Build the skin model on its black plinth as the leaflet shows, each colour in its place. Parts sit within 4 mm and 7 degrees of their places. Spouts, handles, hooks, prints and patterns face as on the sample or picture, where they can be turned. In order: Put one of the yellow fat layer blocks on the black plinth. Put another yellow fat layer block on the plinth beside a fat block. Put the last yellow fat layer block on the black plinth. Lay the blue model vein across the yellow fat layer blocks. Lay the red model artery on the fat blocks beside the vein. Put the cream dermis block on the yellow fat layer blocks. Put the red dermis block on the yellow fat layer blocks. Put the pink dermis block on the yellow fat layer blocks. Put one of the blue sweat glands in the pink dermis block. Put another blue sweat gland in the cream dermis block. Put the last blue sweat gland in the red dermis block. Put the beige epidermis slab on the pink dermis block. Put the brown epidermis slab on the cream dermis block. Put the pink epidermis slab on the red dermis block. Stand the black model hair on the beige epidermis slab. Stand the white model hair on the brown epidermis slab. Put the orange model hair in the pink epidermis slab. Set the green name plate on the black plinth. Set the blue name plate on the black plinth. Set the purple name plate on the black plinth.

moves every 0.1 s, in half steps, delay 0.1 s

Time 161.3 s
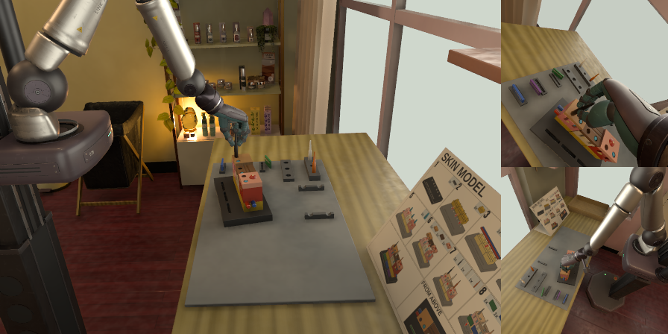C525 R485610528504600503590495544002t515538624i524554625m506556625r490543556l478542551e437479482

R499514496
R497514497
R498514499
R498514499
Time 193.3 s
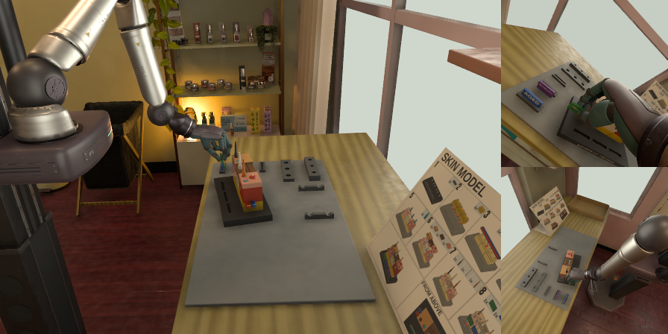C525 R472626532530595506593469521002t516537624i524555625m507553625r490542556l478542551e420499524

R493546436502504491500
R496548462
R499542482
R500530492
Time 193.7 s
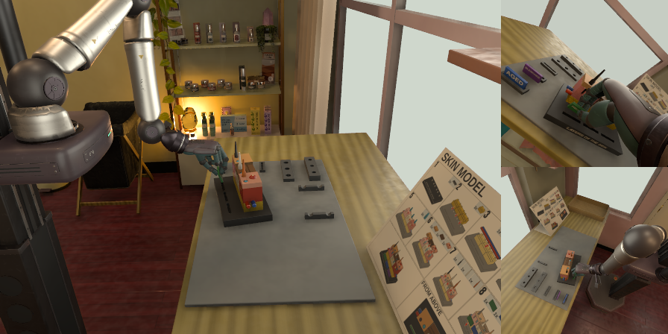C525 R471632522535594507592465518002t516537624i524555625m507553625r490542556l478542551e425509527

hold
R497508497
hold
hold
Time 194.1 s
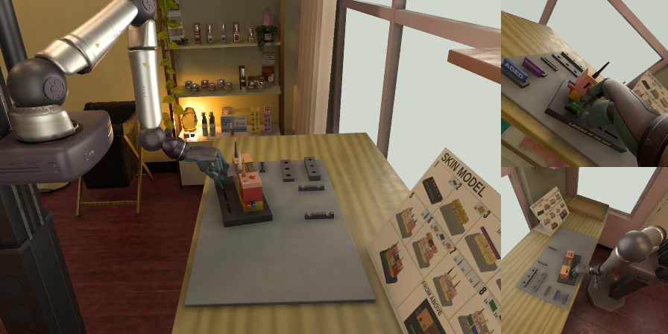C525 R471635521535593507592465518002t516537624i524555625m507553625r490542556l478542551e426512528

hold
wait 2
R500500500499496498500
R501502502497492497500
R501506502495490497500
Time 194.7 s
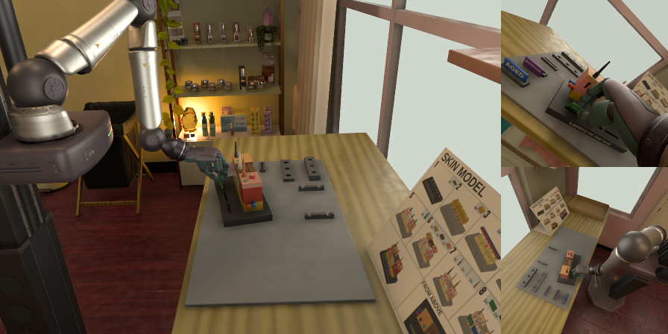C525 R471636521535593507591464520002t516537624i524555625m507553625r490542556l478542551e426512528

R498508501
R496508499
R495508497
R498508499
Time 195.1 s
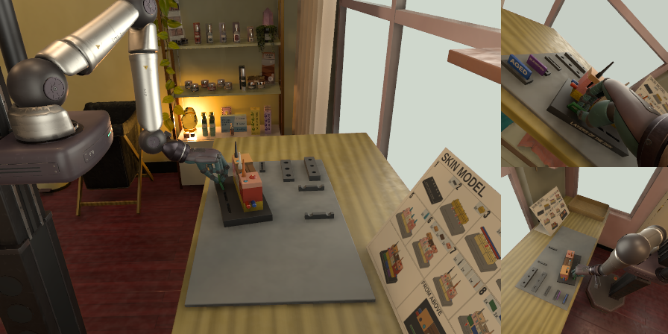C525 R471637522536593506590464523002t516537624i524554625m507553625r490542556l478542551e426514529

R501506498
R508506500
R510504499
R508506500
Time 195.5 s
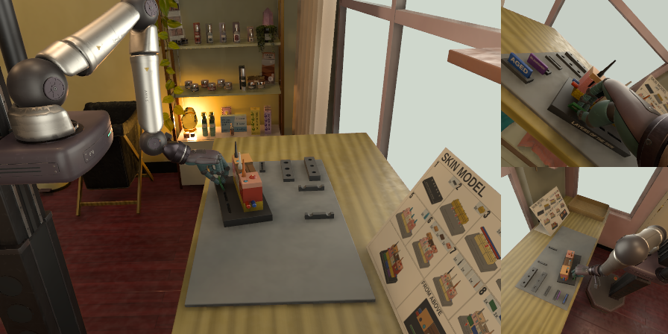C525 R472638522536593506590464523002t515537624i524554625m507553625r490542556l478542551e426515529

R506504500
R504504499m499493497r500501500
hold
hold
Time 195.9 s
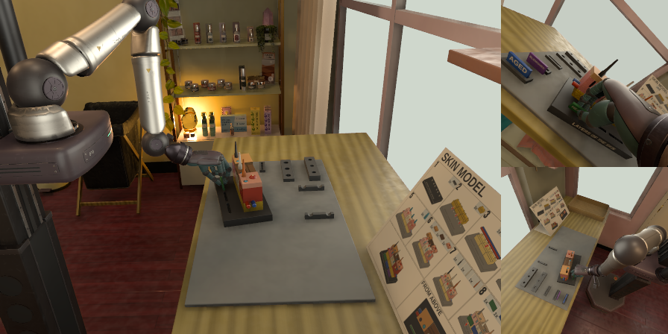C525 R473639522536593506590464523002t515537624i524554625m507553625r490542556l478542551e427516529

hold
Rt500505498i499498499m500497498
R499498498t500499500i500501500m500501500
Rt500497500i500502500m500502500
R499494498t500496500i500504500m500504500
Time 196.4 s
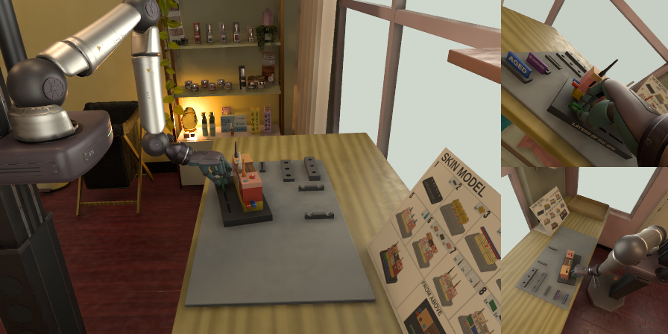C525 R473639522536593506590464523004t515536624i524556625m507555626r490543556l478542551e427516529

R499488498t500496500i500504500m500504500
R496476499t500498500m500505500r500499501l500500501
R489462507501500502500i500502500m500504500r500498503l500498504
R480450518500504506500t500501500r500498506l500499503e462436487
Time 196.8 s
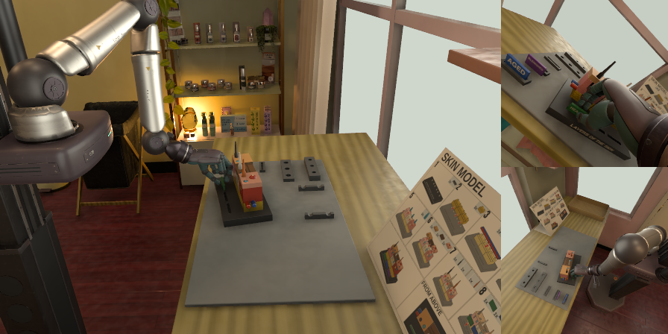C525 R473636522536593506590464523013t515532624i524560625m507560626r490542557l478541552e426513528

R464454543497508513500r500500505l501498505
R449466567497514519500t500499500i500502500m500501499r500500503l500500503
R447480597496518526500r500500502l500500503
R455490619498520532500m500501500r500500502l500500502
